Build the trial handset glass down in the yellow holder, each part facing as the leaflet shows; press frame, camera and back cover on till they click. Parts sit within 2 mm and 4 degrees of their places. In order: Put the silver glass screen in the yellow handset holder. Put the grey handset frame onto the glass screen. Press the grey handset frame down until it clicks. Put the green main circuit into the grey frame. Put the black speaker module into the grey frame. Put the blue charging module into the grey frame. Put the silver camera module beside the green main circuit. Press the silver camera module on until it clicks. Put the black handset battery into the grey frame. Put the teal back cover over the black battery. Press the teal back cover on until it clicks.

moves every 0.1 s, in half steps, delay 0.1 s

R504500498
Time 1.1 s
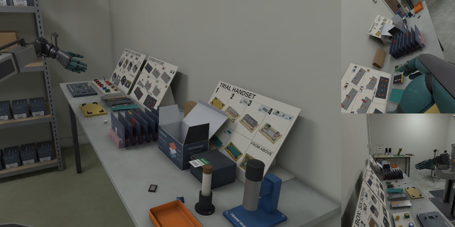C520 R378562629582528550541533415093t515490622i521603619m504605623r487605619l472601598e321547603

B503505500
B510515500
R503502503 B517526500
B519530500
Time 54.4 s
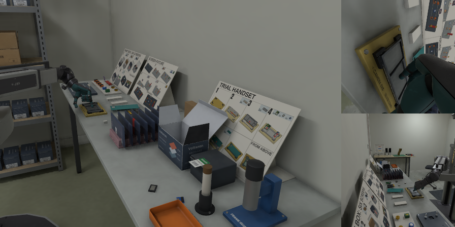C520 R376626627520576438587516547048t515499622i513588622m507536587r492531578l482532570e339580618

Ri509511498
Ri510512498
R507512495
R507504495i511511498
R507486495508504503500
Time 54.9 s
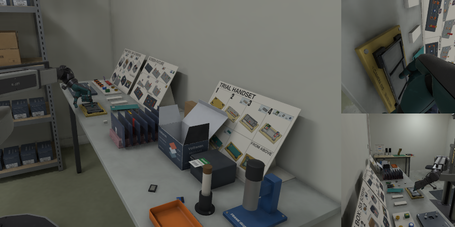C520 R376626627520576438587515547048t515499622i513589621m507536587r492531578l482532570e339580618

R513468494521508498500t500502500i505504500
R540456481546516485500t499505500i496491494
R567458464571526474500t500507496i494484489
R585464455589534470500t500510489i497485485
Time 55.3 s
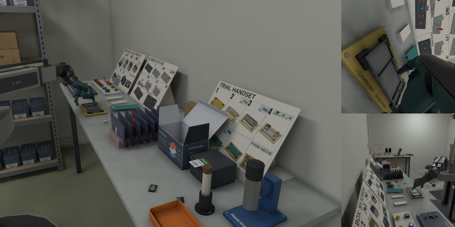C520 R380621626520585451590503543049t515501622i519593620m507536587r492531578l482532570e340575611

R592470451592536471500t500510487i499495493
R598478454583538480500t500509489i500497495
R599488457567536489500i500498498
R600496459553536497500t500501499i500500499
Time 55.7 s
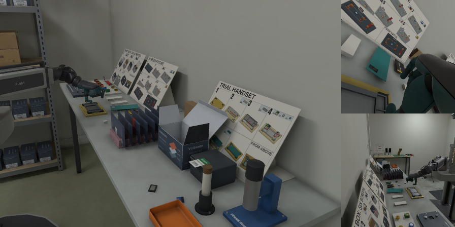C520 R399615618531595502595469508030t515513610i516580608m507536587r492531578l482532570e348575588

R600500459545538503500t501506498i501494497m500499498r500500498l501500499
R599504462542538501500t501502499i500500499m499500500r499500500l500500501
R599508462539538500500t500505498i500496499r500500499l501500500
R600512459538540501500t500500499i500502500m500501501r500500501l500500501
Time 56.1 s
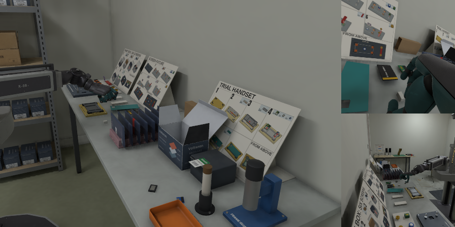C520 R420615611535590527592473471022t516519607i517576605m507536586r492531578l482532570e363577581

R601514461536542502500i500501500
R600516464524544509500
R600518465511546519500r500500499
R598522471496548532500
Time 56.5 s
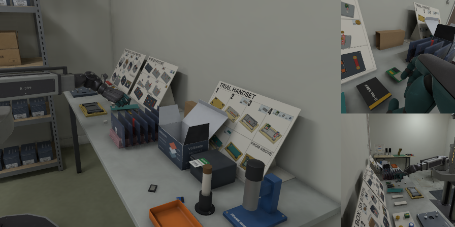C520 R438617605541583537581485444023t516519606i516577605m506536587r492531579l482532570e381579580

R589526475486548539500
R569530483480544539500
R545532489480536535500
R523524497484524524500
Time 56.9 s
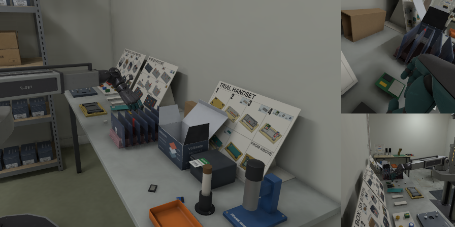C520 R458623598528594518556499417023t516519606i516578605m507537587r492531578l482532570e408576592

R508514499488512514500
R502504499494504507500
hold
hold
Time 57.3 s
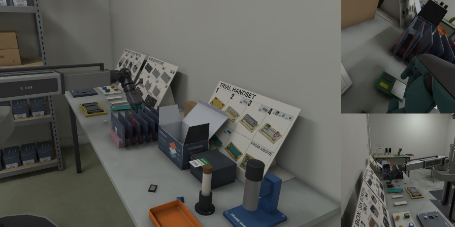C520 R461627597517598507546498411023t516519606i516578605m507537587r492531578l482532570e418578598

hold
R506504493
R510506487
R511510484
R509512485
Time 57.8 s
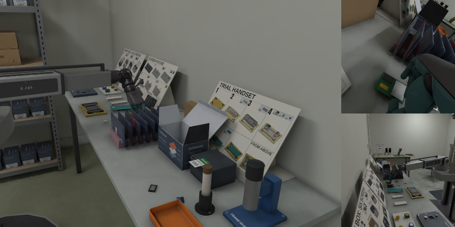C520 R462627596517598507546498411023t516519606i516578605m507537587r492531578l482532570e419578598

R505514491499500498500
R503512497
R502510499
R502508499
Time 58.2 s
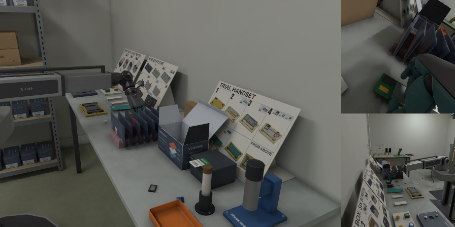C520 R463630594518598507546498411023t516519606i516578605m507537587r492531578l482532570e419581596

hold
hold
Rt500501499i500499500
Rt501504498i501495500
Rt501508498i501492500
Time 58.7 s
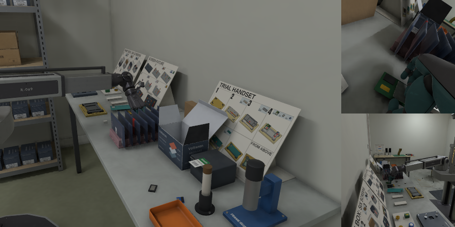C520 R463631594518598507546498411023t516519606i516577605m507537587r492531578l482532570e420582596

Rt501510499i501490500
Rt500502500i500498500m500499499l501500500
Rt500501499i500499499m500498496r500499496l501500497
Ri500499499l502499496
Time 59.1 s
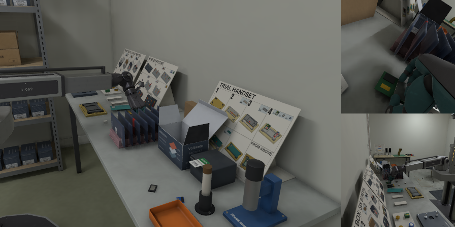C520 R463631594518598507546498411012t517526605i517570605m507536587r492531578l482532570e419582596

Rt500502499i500498499m500498496r500499496
Rt500503499i500497499m500498496r500499496l501499496
Rm500498496r500499496
Rm500499496r500499496l501500497
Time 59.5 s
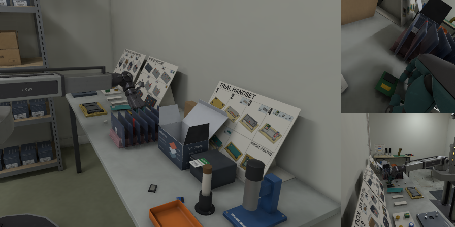C520 R463631594518598507546498411011t517526604i517570605m507534582r492530574l483531566e419582596

Rm500500497r500499496
R501496497m500500497l501501498
R499490498r500500497
R489478505
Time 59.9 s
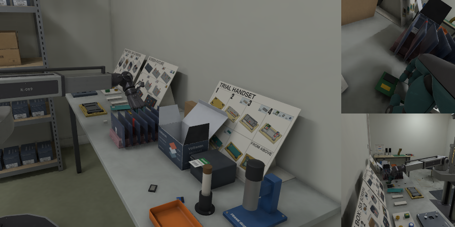C520 R463631594518598507546498411010t517526604i517570605m507533577r492529570l483531562e419581596

R475470513
R450470526
R430476539
R416482547
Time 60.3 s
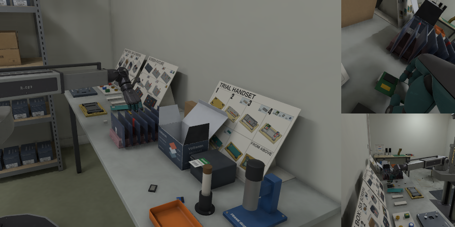C520 R455625599518598507546498411010t517526604i517570605m507533576r492529569l483531561e414577599

R414488548
R410492550501500502500
R408494550
R409496552
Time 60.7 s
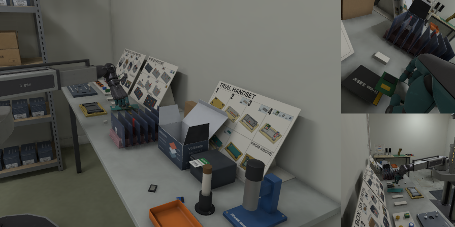C520 R435622610518598507546498411010t517526604i517570605m507533576r492529569l483531561e397574607

R411496551
R411498551
R410498550
R410500550
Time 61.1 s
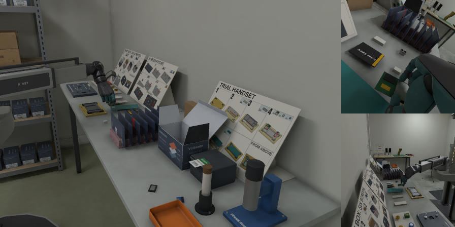C520 R416622621518598507546498411010t517526604i517570605m507533576r492529569l483531561e380573616

R411500551
R409502552
R411504551
R414506548
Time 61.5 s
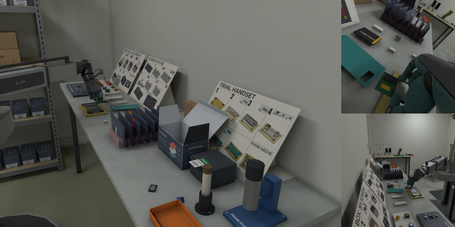C520 R395622632518598507546498411010t517526604i517570605m507533576r492529569l483531561e364573626

R421510545
R437514536
R455516526
R476512515
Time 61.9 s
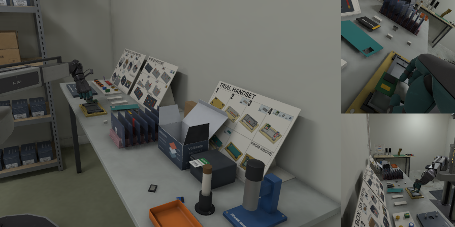C520 R380624641518598507546498411010t517526604i517570605m507533576r492529569l483531561e349575635

R492508506
R500504500
R504502498501498502500
hold
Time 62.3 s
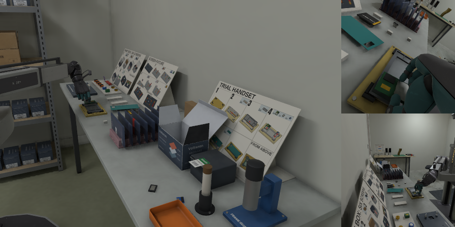C520 R377626642518598507546498411010t517526604i517570605m507533576r492529569l483531561e346577637

hold
R500500500503502501500
R498502501503504501500
R498504501503504501500
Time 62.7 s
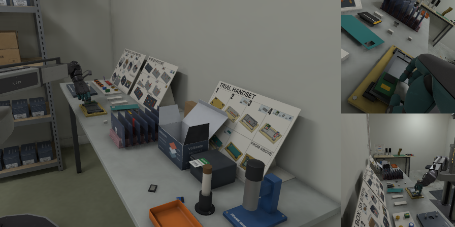C520 R377626642517598508546499411010t517526604i517570605m507533576r492529569l483531561e347577636

R500508500503504501500
R502508499503502501500
R502508499
hold
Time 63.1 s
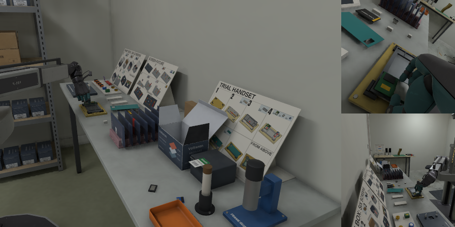C520 R377628643517598509544501410010t517526604i517570605m507533576r492529569l483531561e347578636

R502502499
R504502498
R506500498
R507500497
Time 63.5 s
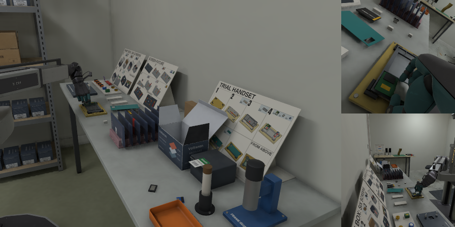C520 R377629643517598509544501410010t517526604i517570605m507533576r492529569l483531561e347579636

R506500498499500498500
R502500499498500494500
R500502500497500493500
R500502500496500491500
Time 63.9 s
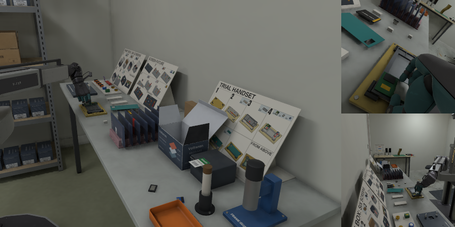C520 R378629643519598508544499410010t517526604i517570605m507533576r492529569l483531561e347579637

R500502500496500491500t500502500r500500498
Rt500501500i500499500r500500499
R501500497t500499500i500501500r500500501
Rr500500501
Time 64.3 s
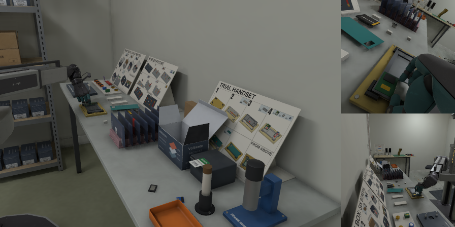C520 R377629643524597506544495411010t517526604i517570605m507533576r492529569l483531561e345581638

Rt500498500i500502500
Rt500496501i500504500m500501504r500501503l499500502
Rt499495501i499505500m500502507
Rm500503508r499500504l499500502
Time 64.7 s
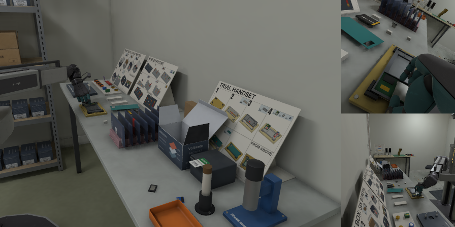C520 R377629643524597506544495411015t517523604i517573605m507533578r492530571l483531562e345581638

Rt500498501m500502506r499501505l500501506
Rt500498501r499501505l500501506
Rm500501502l500501506
Rl500501502
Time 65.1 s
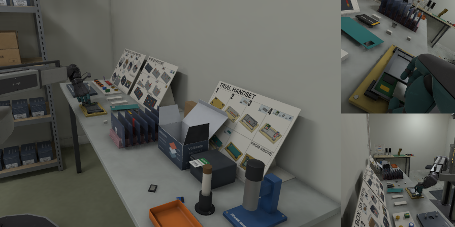C520 R377629643524597506544495411021t516520605i517576605m507536585r491531578l482532569e345581638

R502498499l500500502
R502496499
R504494498
hold
hold
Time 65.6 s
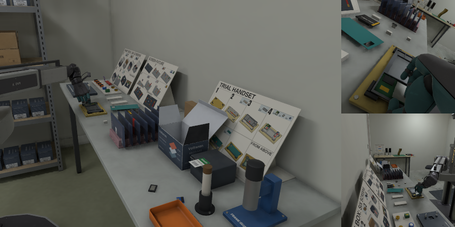C520 R377629643524597506544495411022t516519606i517576605m507536586r491531578l482532570e345581638

hold
R502494499
R502486499
R502468499
R503446497t500501499i500499500
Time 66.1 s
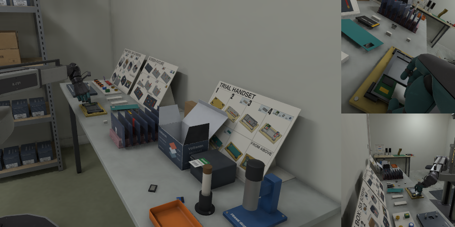C520 R378627643524597506544495411022t516519606i517576605m507536586r491531578l482532570e345579638

R510424487506500498500t501504498i501496500
R519414474510498493500
R538428451522496486500t500502500i500498500
R557450430531492480500t500503499i500497499m500499497r500499497l501500498
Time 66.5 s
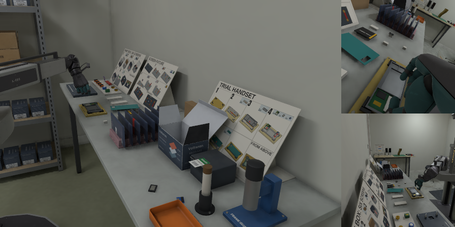C520 R379612640526596510545497411017t517522604i517573605m507536586r491531578l482532570e345567633

R566466417533490475500t500501500i499500500m499500501r500500499l500501501
R569472413529488472500t500503499i500498499m500500499r500500498l501500500
R572478414518488475500t500499500i500500501m500501502r500501501l500501502
R576484413505488481500t500501500i500498500m500500501r500500499l500500501
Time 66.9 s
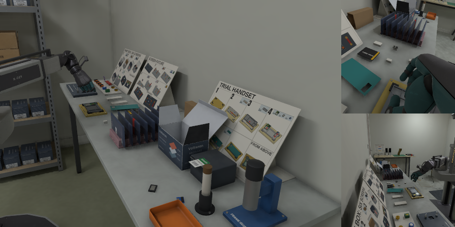C520 R393603625539586533552509415014t517525604i517572604m506536586r491531578l482532569e348562607

R579490409495488485500t500499500i500500501r500501500
R580494407489488490500l500500501
R583498405484488494500
R585500400480488500500
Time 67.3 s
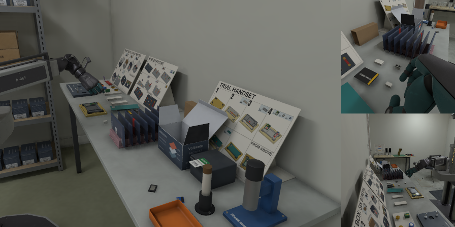C520 R409601606545582536560502420014t517524604i517571605m506536586r491532578l482532570e356563586

R586500396474488511500r500499500
R588496392470488522500
R590496389470488526500
R588498386475488528500
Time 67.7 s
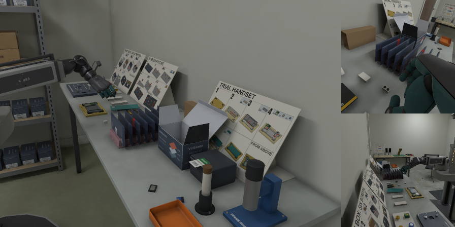C520 R427600584535590525568494427014t517524604i517571605m506536587r491531579l482532570e372561570

R587500378482486523500
R583502370489486516500
R576504367494486507500
R572504364496486502500
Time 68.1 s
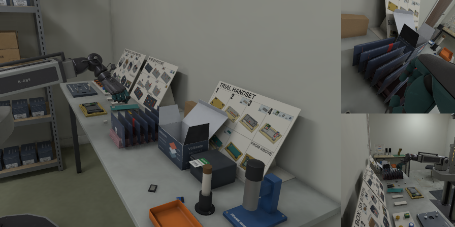C520 R444600559517597515576497435014t517524604i517571605m506536587r491531579l482532570e392557552

R567504362497486499500
R563506359500486500500
R557508360500486500500
R552510362497488499500
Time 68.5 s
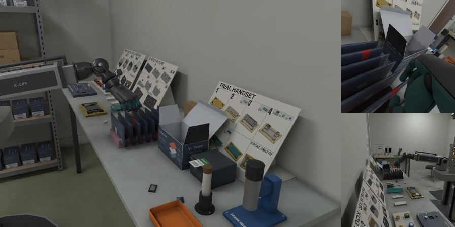C520 R458601530514598516583498444014t517524604i517571605m506536587r491531579l482532570e403557526

R547510366497488499500
R545512367498486501500
R540514371500486500500
R536514371500486500500
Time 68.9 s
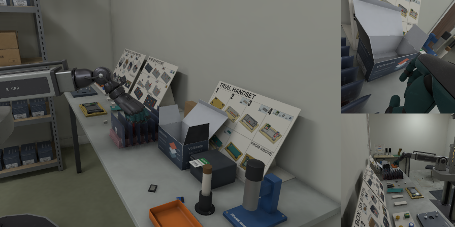C520 R468603501511598517588498453014t517524604i517571605m506536587r491531579l482532570e412559501

R532516377497488499500
R531520384497488499500
R529524390498486501500
R527526390498486501500
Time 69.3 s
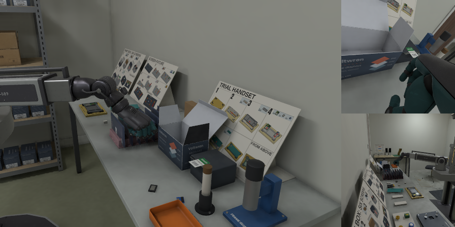C520 R475607475510598518593498462014t517524604i517571605m506536587r491531579l482532570e419561477

R527532395500486500500
R524540405500488500500
R523552416498488501500
R518564431498488501500
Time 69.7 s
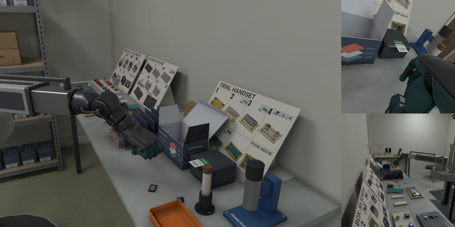C520 R481614453507598519596498473014t517524604i517571605m506536587r491531579l482532570e426567455

R511566456498488501500
R505560481498490501500
R500540496
R500518500499498498500
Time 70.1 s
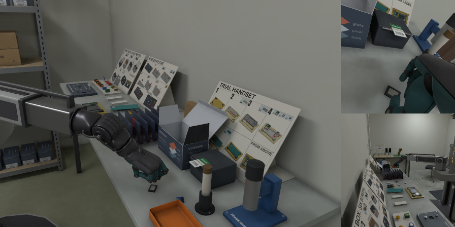C520 R483627442504598518598499481014t517524604i517571605m506536587r491531579l482532570e430578444

R501506502
hold
hold
hold
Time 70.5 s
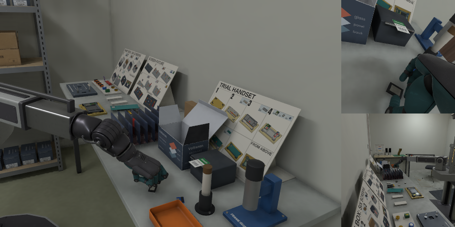C520 R483629442505598518598498482014t517524604i517571605m506536587r491531579l482532570e429580444

hold
hold
R501502502
hold
R500500500
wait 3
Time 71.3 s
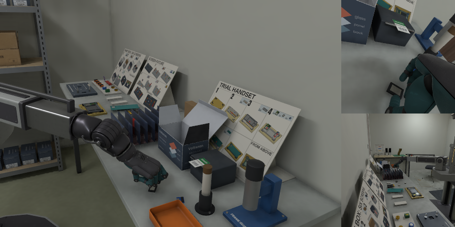C520 R483630442505598518598498482014t517524604i517571605m506536587r491531579l482532570e429580444

R504504500
R508506499
R508508499
R508510499501498502500
R506510499
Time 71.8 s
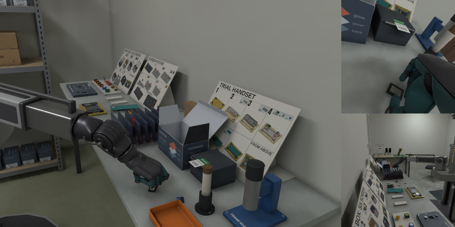C520 R484631442505598518598498482014t517524604i517571605m506536587r491531579l482532570e430581444

R506510499
R503512501
R502512499
R500510500
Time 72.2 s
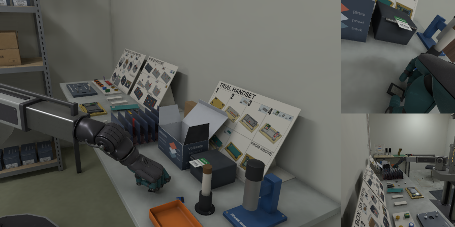C520 R485633442504598519599499483014t517524604i517571605m506536587r491531579l482532570e432583443

R500508500
hold
R502504499
hold
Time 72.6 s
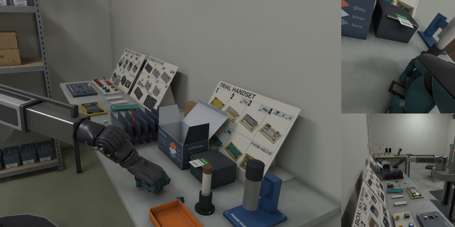C520 R485635442504598519599499483014t517524604i517571605m506536587r491531579l482532570e432584443

R503504501
R501504502
R500504500
R500500500
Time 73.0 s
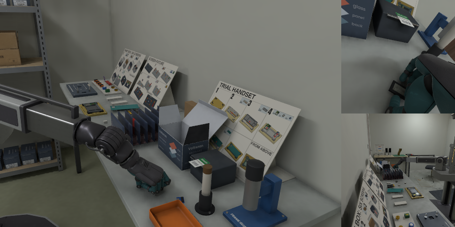C520 R485635442504598519599499483015t517524604i517571605m506536587r491531579l482532570e432585443

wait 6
Rt500501500i500498500
Rt501505500i501495500
Rt501508500i501492499
Rt500511500i501490499
Ri500495499
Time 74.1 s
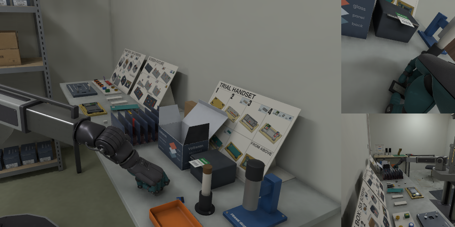C520 R485635442504598519599499483006t518530604i518565605m506536586r491531579l482532570e432585443

Rt500502500i500499500r500500499
Rt500497498i500498499m500500498r500499497l501500499
Rm500498496r500499496l501499496
Rt501500498i501495498m500498496r500499496l502499496
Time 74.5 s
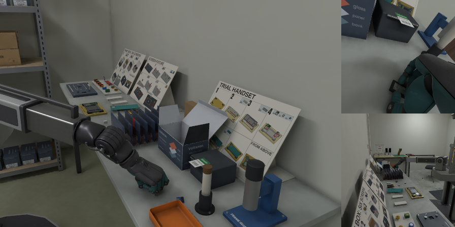C520 R485635442504598519599499483004t517531604i518563604m506536585r491531578l482532570e432585443

Rm500498496r500499496l502499496
Rm500498496r500499496l501500496
Rm500499496r500499496l501500497
Rt499502499m500499496r500499496l500500498
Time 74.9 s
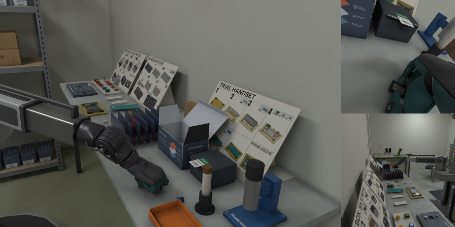C520 R485635442504598519599499483003t518530604i519562604m506533581r492530574l483531565e432585443

R503500501r500499496l500500498
R503496501m500500497
R500490500499500498500
R498470501498500494500
